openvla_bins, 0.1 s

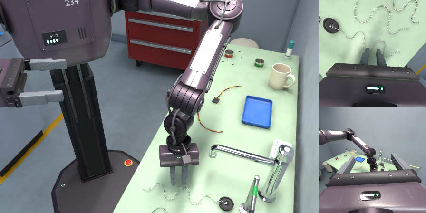R -208 -57 582, 98 -8 19, 20 61 -76, 110. L 57 225 862, 3 88 47, -100 6 -6, 22. Camera 784, 0 -76 -66

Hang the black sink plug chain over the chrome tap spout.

128 128 128 128 128 128 255 128 128 128 128 128 128 50
